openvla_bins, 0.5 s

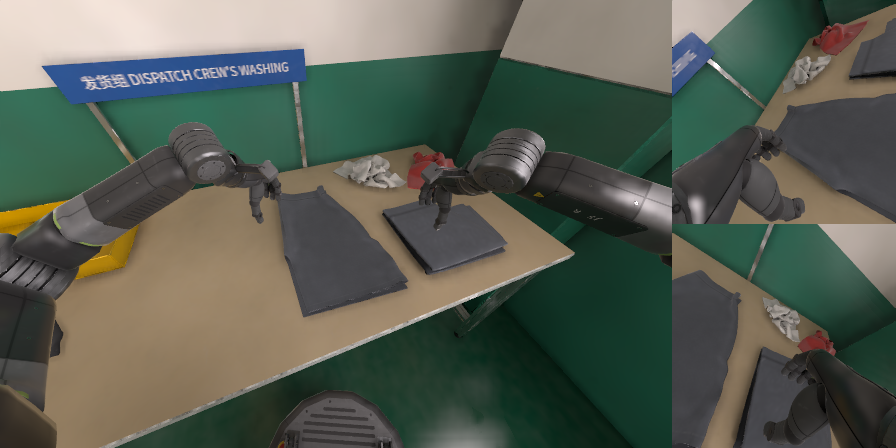R 229 -29 543, 0 70 71, -8 -71 70, 70, tips 15 5 124, 21 89 126, 4 89 125, -13 90 121, -28 92 108. L -169 -43 559, 0 70 72, -26 69 -67, 70, tips 15 -4 124, 21 -89 125, 4 -89 125, -13 -90 122, -27 -91 108. Base. Head 3 42. Camera 553, 0 -70 -72

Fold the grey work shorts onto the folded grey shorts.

129 128 128 128 128 128 185 128 128 128 128 128 128 128 128 128 128 128 128 128 128 128 129 128 128 128 128 128 186 128 128 128 128 128 128 128 128 128 128 128 128 128 128 128 154 42 183 128 128
